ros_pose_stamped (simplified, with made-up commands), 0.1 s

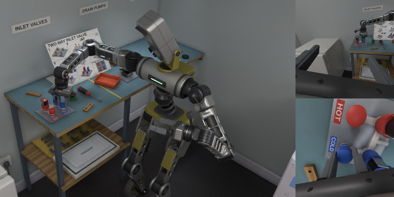R 384 -440 50, 0 0 -100, 46 -89 0, 32. L 389 229 304, 28 -96 -7, -91 -25 -34, 110. Base. Camera 1265 823 1154, -66 -50 -57, -64 76 8
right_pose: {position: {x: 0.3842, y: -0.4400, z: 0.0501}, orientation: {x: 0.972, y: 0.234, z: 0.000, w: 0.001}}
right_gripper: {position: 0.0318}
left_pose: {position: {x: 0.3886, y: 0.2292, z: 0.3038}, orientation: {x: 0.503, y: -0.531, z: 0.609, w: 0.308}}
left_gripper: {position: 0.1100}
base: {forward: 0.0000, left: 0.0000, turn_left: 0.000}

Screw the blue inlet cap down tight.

right_pose: {position: {x: 0.3848, y: -0.4409, z: 0.0503}, orientation: {x: 1.000, y: -0.025, z: -0.001, w: 0.001}}
right_gripper: {position: 0.0203}
left_pose: {position: {x: 0.3887, y: 0.2289, z: 0.3038}, orientation: {x: 0.503, y: -0.531, z: 0.608, w: 0.308}}
base: {forward: -0.0002, left: 0.0002, turn_left: 0.000}
